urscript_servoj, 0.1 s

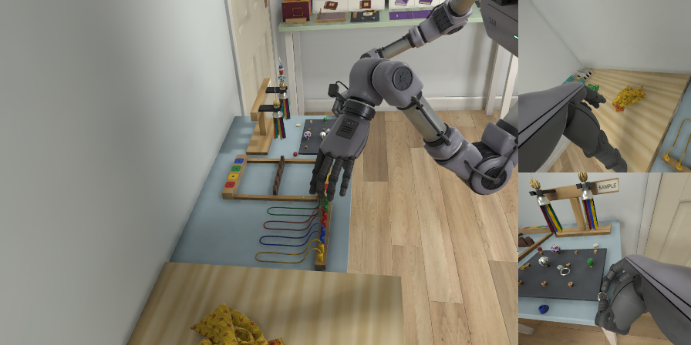R joints -17 50 72 108 -31 -13, 353 -527 3, 19 61 -77, 90 -42 -12, 6, tips 16 30 108, 22 58 110, 5 44 70, -11 40 62, -27 38 56. L joints 30 8 115 160 111 -147, 560 266 330, 9 0 -100, -67 -74 -6, 96, tips 15 12 123, 26 -105 124, 5 -106 125, -16 -106 122, -40 -102 103. Torso joints 599. Base. Camera 711 1066 934, 0 -82 -58, -99 8 -11
servoj([-0.3050, 0.8710, 1.2584, 1.8901, -0.5445, -0.2294]) # right
rq_move(240) # right
set_thumb([0.016, 0.030, 0.108]) # right
set_index([0.022, 0.058, 0.110]) # right
set_middle([0.005, 0.044, 0.070]) # right
set_ring([-0.011, 0.040, 0.062]) # right
set_little([-0.027, 0.038, 0.056]) # right
servoj([0.5212, 0.1320, 2.0089, 2.7869, 1.9443, -2.5570]) # left
rq_move(0) # left
set_thumb([0.015, 0.012, 0.123]) # left
set_index([0.026, -0.105, 0.124]) # left
set_middle([0.005, -0.106, 0.125]) # left
set_ring([-0.016, -0.106, 0.122]) # left
set_little([-0.040, -0.102, 0.103]) # left
set_torso([0.599])
set_base([0.000, 0.000, 0.0000])

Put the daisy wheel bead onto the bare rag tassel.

servoj([-0.3049, 0.8693, 1.2589, 1.8881, -0.5442, -0.2288]) # right
rq_move(255) # right
set_thumb([0.017, 0.035, 0.106]) # right
set_index([0.022, 0.055, 0.108]) # right
set_middle([0.005, 0.044, 0.067]) # right
set_ring([-0.011, 0.041, 0.059]) # right
set_little([-0.027, 0.039, 0.054]) # right
servoj([0.5213, 0.1329, 2.0090, 2.7876, 1.9447, -2.5569]) # left
